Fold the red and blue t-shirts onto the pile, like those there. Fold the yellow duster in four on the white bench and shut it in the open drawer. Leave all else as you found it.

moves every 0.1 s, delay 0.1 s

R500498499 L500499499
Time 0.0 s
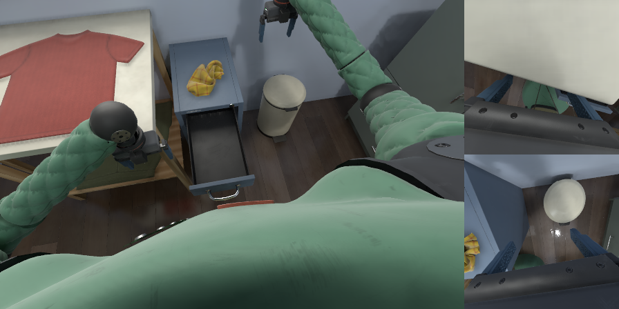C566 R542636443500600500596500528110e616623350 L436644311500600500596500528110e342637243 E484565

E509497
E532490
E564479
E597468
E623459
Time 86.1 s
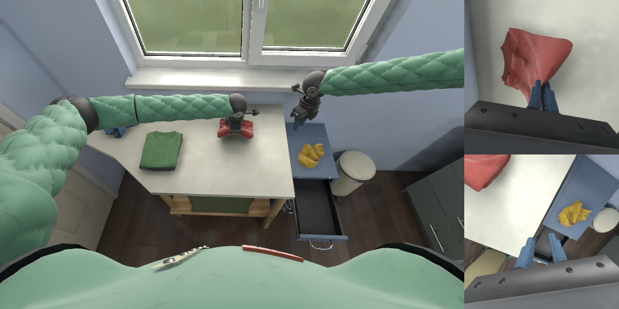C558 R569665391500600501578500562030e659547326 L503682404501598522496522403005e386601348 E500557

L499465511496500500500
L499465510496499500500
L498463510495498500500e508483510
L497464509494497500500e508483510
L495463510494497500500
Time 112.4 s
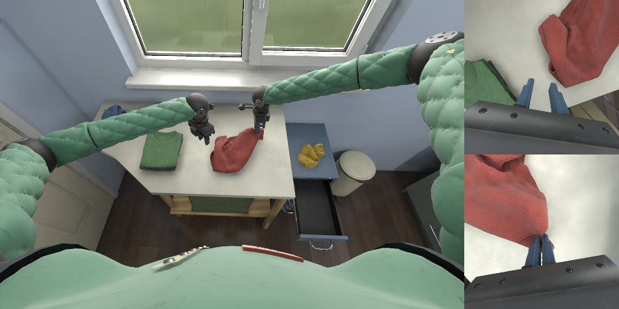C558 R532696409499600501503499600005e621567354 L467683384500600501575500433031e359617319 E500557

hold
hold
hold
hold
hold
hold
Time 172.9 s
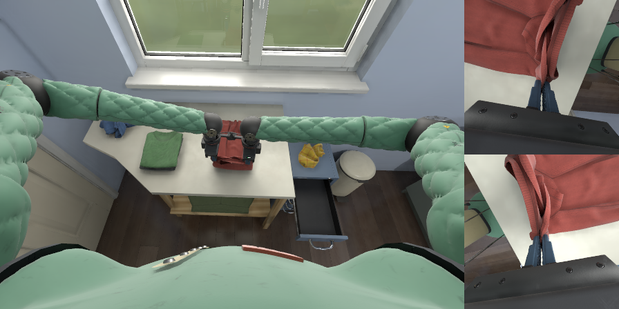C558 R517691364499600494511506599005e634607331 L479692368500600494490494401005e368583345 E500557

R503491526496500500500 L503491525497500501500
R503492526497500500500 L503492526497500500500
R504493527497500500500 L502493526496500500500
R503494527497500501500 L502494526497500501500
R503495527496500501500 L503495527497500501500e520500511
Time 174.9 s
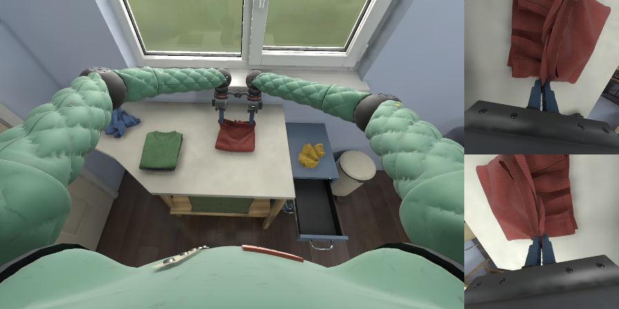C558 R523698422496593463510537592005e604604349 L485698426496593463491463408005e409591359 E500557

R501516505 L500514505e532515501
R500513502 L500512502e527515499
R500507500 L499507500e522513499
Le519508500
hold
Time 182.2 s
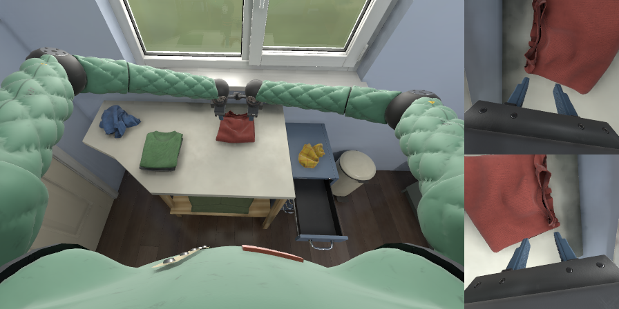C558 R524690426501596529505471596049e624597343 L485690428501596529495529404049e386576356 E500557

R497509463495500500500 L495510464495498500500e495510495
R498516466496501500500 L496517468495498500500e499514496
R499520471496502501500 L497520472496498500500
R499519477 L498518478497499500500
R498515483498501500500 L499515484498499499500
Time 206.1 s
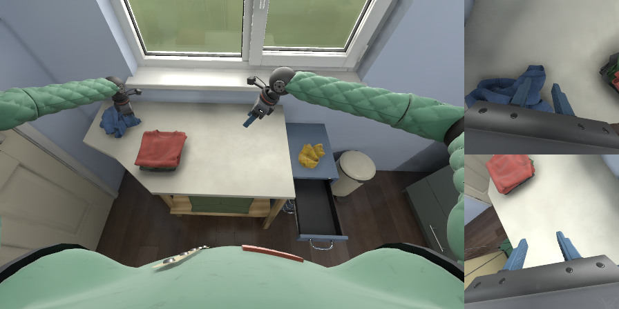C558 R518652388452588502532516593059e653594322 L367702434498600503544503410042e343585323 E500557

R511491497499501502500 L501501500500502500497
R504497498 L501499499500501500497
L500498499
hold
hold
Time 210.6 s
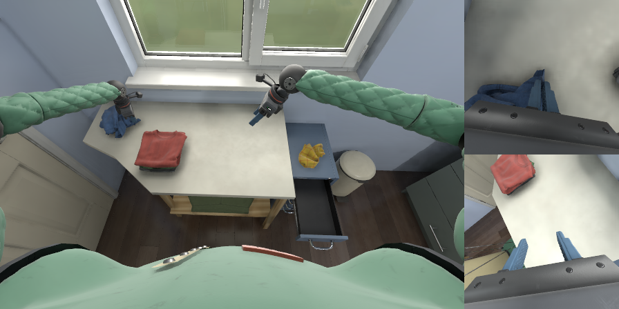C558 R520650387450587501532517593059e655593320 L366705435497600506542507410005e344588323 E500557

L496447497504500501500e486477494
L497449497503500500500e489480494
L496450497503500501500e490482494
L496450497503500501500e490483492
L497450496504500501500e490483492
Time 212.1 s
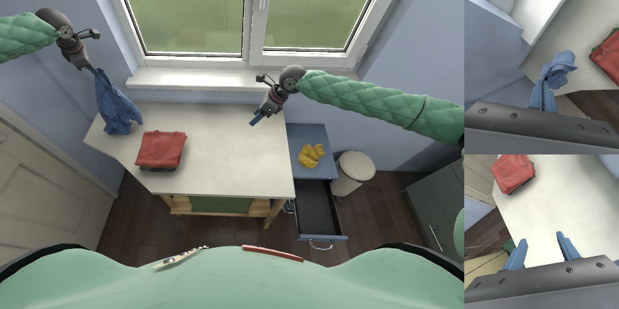C558 R520650388450587501532517593059e656594320 L360624431489594533541535416002e318555296 E500557

L502451495506500502500e498490497
L504448495507500503500e498490496
L505450494507500503500e499492499
L506449493507500502500e499489497
L507450493506500502500
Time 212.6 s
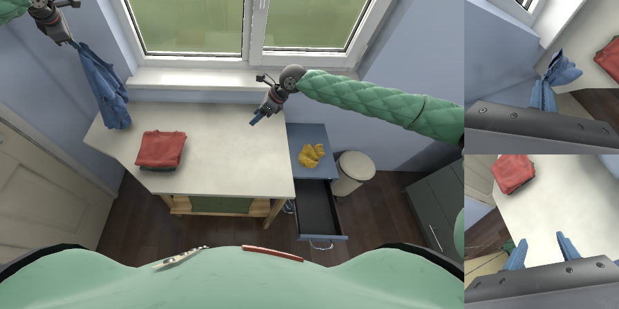C558 R521650388450587501532517593059e656593320 L361596429485588545539547421002e315548289 E500557

L508454494506500502500
L508459494506500502500
L507466495505500502500
L505475496503500501500
L503485497
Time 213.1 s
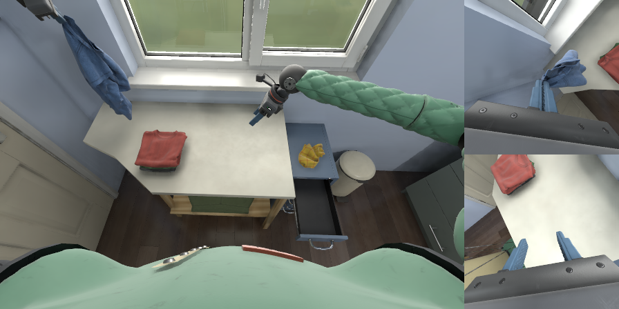C558 R520650388450587501532517593059e655593320 L364575426482583553537556426002e313543286 E500557

L502494498501500500500
hold
hold
hold
hold
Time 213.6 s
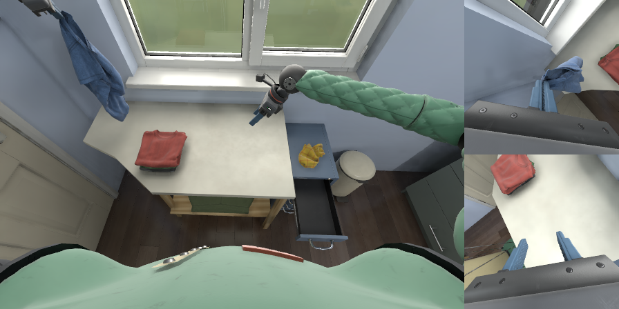C558 R520650388450587501533517593059e655593320 L364573426482582554537557426002e313543285 E500557

hold
L502498499
hold
hold
hold
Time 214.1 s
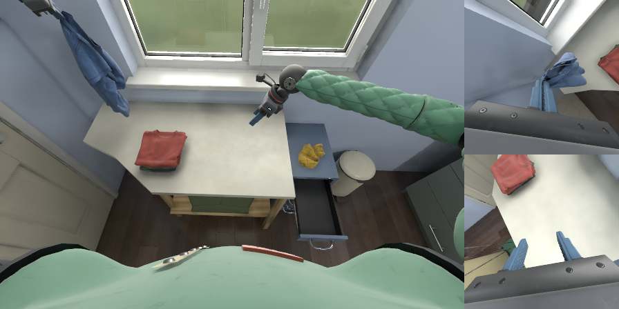C558 R520650388450587501533517593059e655593320 L365573426482582554537557426002e313543285 E500557

hold
hold
hold
hold
hold
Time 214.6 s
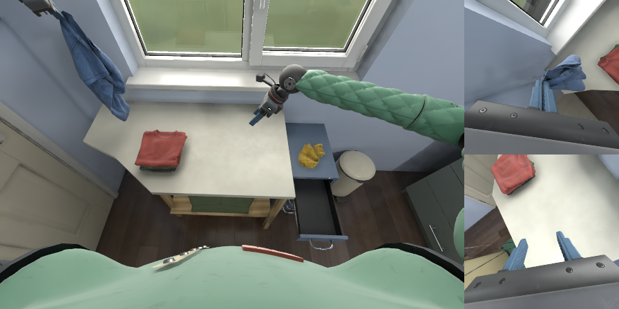C558 R520650388450587501532517593059e655593320 L365573426482582554537557426002e313543285 E500557

hold
hold
hold
hold
hold
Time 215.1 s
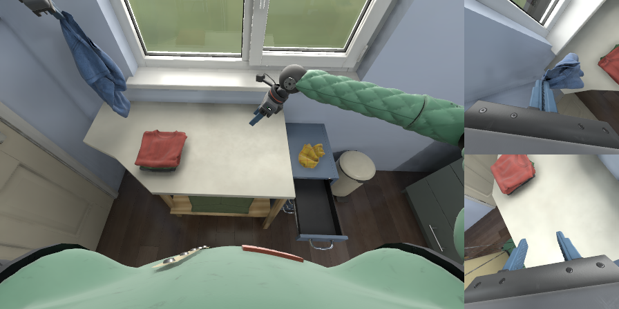C558 R520650388450587501533517593059e655593320 L365573426482582554537557426002e313543285 E500557

hold
hold
hold
hold
hold
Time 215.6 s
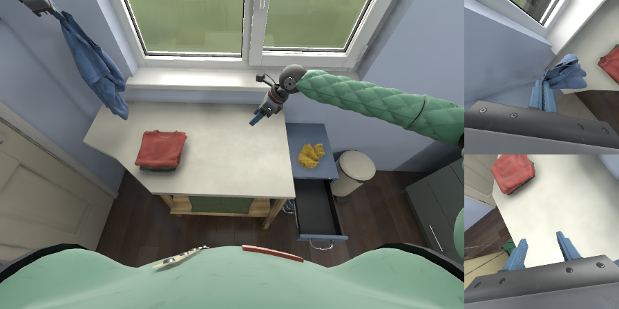C558 R520650388450587501533517593059e655593320 L365573426482582554537557426002e313543285 E500557

hold
hold
hold
hold
hold
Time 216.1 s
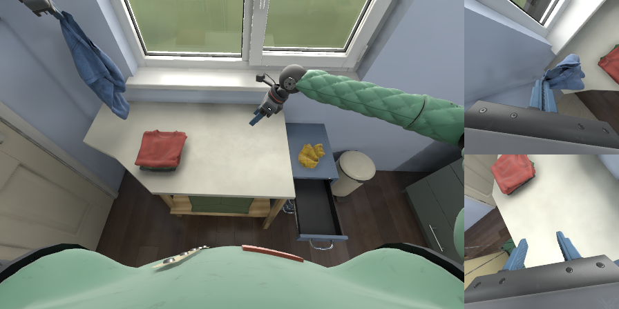C558 R520650388450587501532517593059e655593320 L365573426482582554537557426002e313543285 E500557

hold
hold
R503495499501500502503 L508496503500497498500
R506491499502499504505 L514494508499494494500
R509488499502498505500 L521492512498491491500e513495529
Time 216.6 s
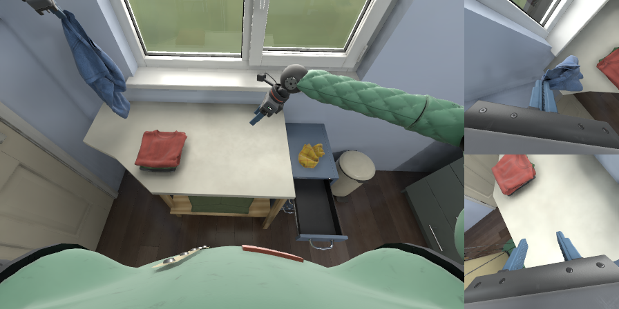C558 R521649388449586502532517593059e656593320 L367573427483583553541555427002e314543287 E500557

R510485498502497506500 L526491515498489489500e517494535
R510484498502497507500 L527491517498487488500
R509485498502497508504 L527492515498487487500
R508483499503497508500 L527492513498488487500
R507486498503497507500 L526493510498488487500
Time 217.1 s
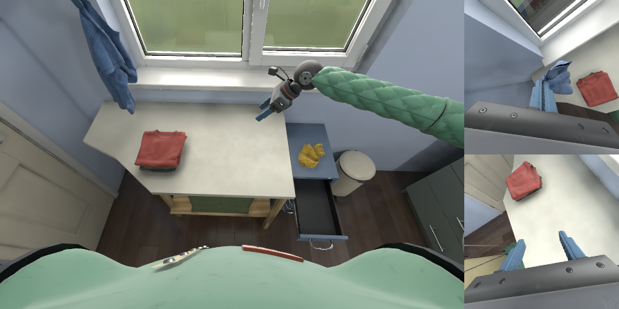C558 R525641388438579502525517595068e662592313 L379569436491588547567540437002e320540300 E500557

R506486498503497507500 L526494506498488487500
R505487498503497507503 L527495504498488488500e515498523
R504487499502498506500 L528497501497487489500
R504488499501499505500 L529497499496486491500
R503489499502499505500e500499499 L529498497495485492500
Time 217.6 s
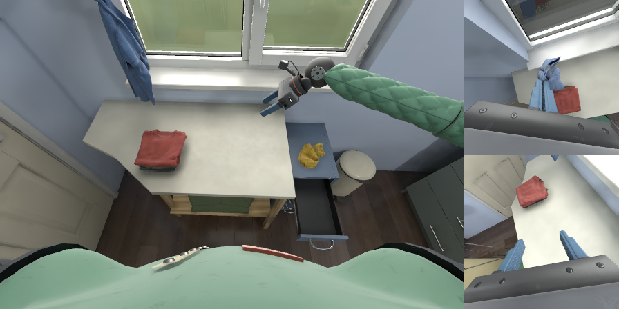C558 R528634388429570503518515597071e666591307 L394567439501591541587520455002e326539310 E500557

R503490499502499504500 L530499497495485492500
R503490499501499503500 L530499496495485493500
R502490499501499503503 L530499495495485493500
R502490499502499504500 L530498495495485493500
R502490498502499504505 L530499495495484493500
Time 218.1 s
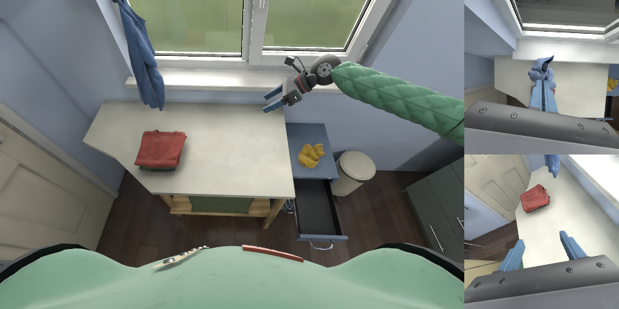C558 R529629388424565503515513598074e668590305 L410568438503595532598503482002e333539319 E500557

R502490499502499504500 L531499495495484493500
R501491500502499504500 L531499494496485493500e518499520
R501492499501499503500 L530500494496485493500
R501491499501499503500 L530499493495485492500
R501491500502499504500 L529500493495485492500
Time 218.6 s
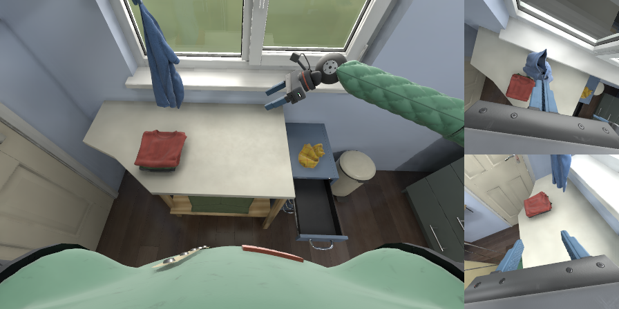C558 R530624388420559504512511599076e669591302 L428569435508597524598488515002e341539328 E500557

R501491499502499504503 L529500493495484492500
R500491499501499503500 L528501493495485493500
R500490500501499504504 L528500492495485493500e517502516
R500491500502499504500 L526500492495484493500
R500491499502499503500e496503503 L525500492495484492500
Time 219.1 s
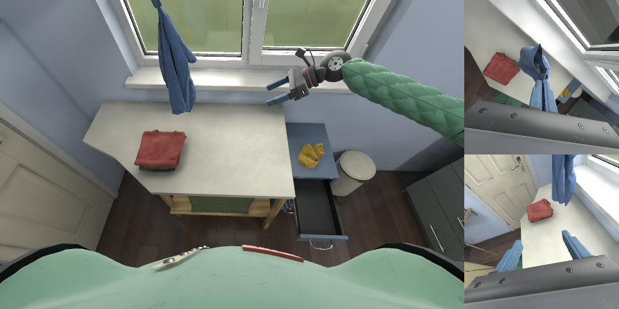C558 R530620388416554503510509599080e670591300 L443569432514597519588479542002e346539333 E500557

R500490499502499504500e496502502 L524501492495485492500
R500490499501499504500 L522501491495485493500
R499491499501499504500 L521502488495484494500
R499490500502499505504 L520502486495484495500
R498490500502499506500 L520504482495484495500
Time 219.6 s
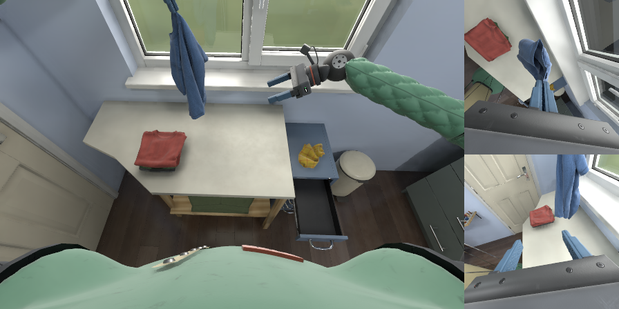C558 R530616389411546503507507600080e670594298 L457572427522597514566475571002e350542337 E500557

R498490500502499505506 L520505479494484495500
R498490500502500505500 L519506476494484495500
R498489500502500505500 L518507474494483495500
R497490499502499505500 L516507472495484495500
R496490499502499505503 L516508471495484495500
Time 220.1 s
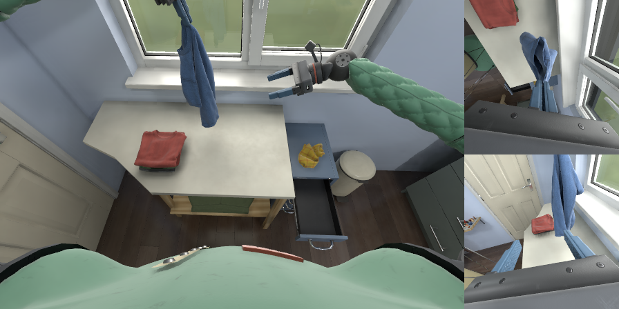C558 R529611389408538504506504600086e669596297 L467575416526596512541478588002e350544338 E500557

R496490500502499505500 L515510469494484495500e500505500
R497490500502500506500 L515510467494484495500e500505500
R497491500502500505500 L513508469495485495500
R497492499502499504500 L512508472495487496500
R497493500501499503500 L509505478496490497500
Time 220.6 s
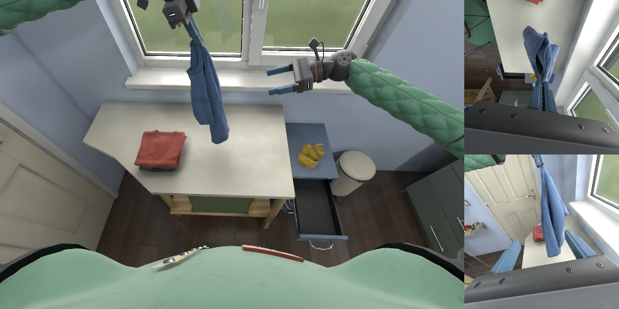C558 R528607390404529504504501600089e668600296 L475581400531595511512485598002e347547336 E500557

R497495500500500503500 L506504483497492497500
R498496499 L502502490
hold
L499498499500499500500
hold
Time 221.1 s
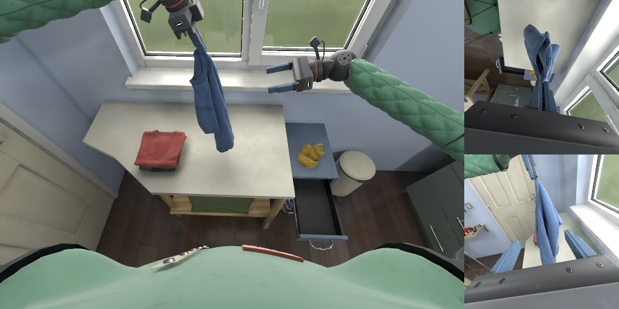C558 R528605390403526503504501600089e667602296 L478583394533594510502488599002e347549335 E500557

hold
hold
hold
R498498499 L498499498
R497498499 L496499498
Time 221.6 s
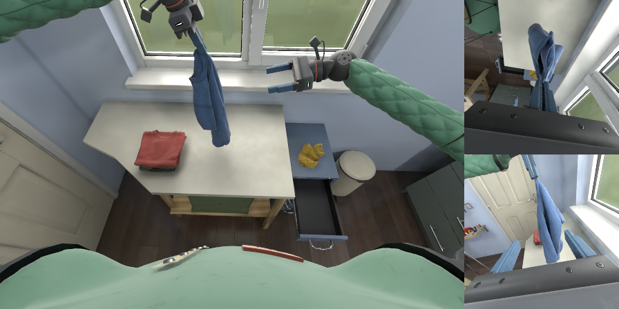C558 R528605390403526503504501600089e667602296 L478583394532594511501488599002e347549335 E500557

R497498498 L496499499
hold
hold
R499499499
hold
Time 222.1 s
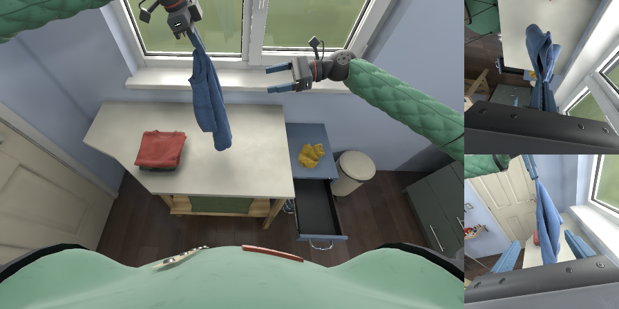C558 R527605390403526503504501600089e667602296 L477583394532594511501488599002e346549334 E500557

hold
hold
hold
hold
hold
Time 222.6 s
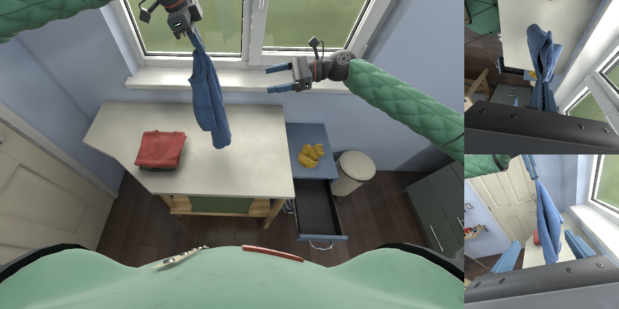C558 R527605390403526503504501600089e667602296 L477583394532594511501488599002e346549334 E500557

hold
hold
hold
hold
hold
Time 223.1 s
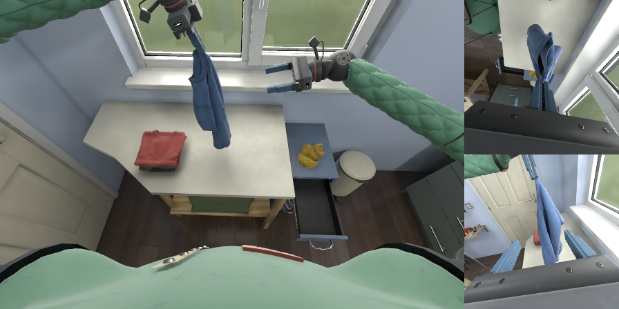C558 R527605390403526503504501600089e667602296 L477583394532594511501488599002e346549334 E500557

hold
hold
hold
hold
hold
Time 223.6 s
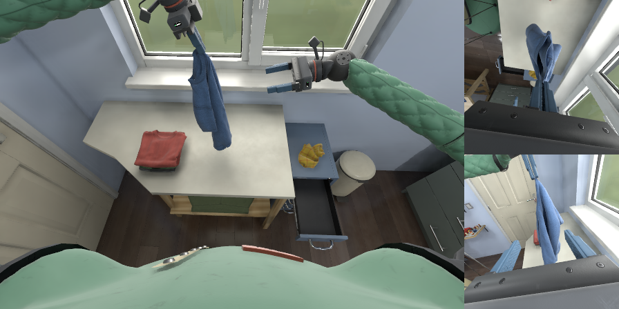C558 R527605390403526503504501600089e667602296 L477583394532594511501488599002e346549334 E500557

hold
hold
hold
hold
hold
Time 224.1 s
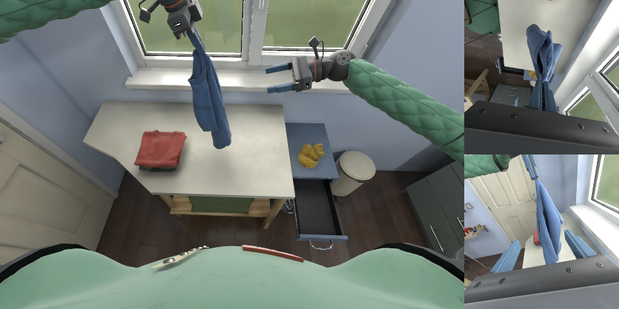C558 R527605390403526503504501600089e667602296 L477583394532594511501488599002e346549334 E500557

hold
hold
hold
hold
hold
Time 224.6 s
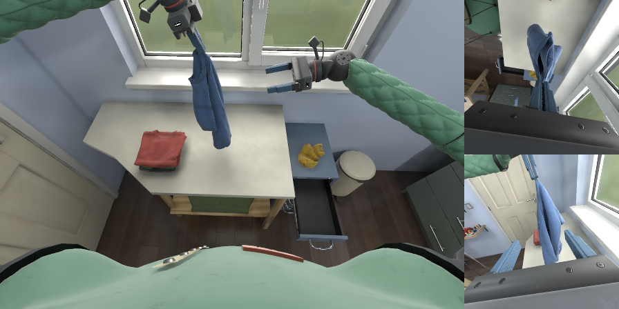C558 R527605390403526503504501600089e667602296 L477583394532594511501488599002e346549334 E500557

hold
hold
hold
hold
hold
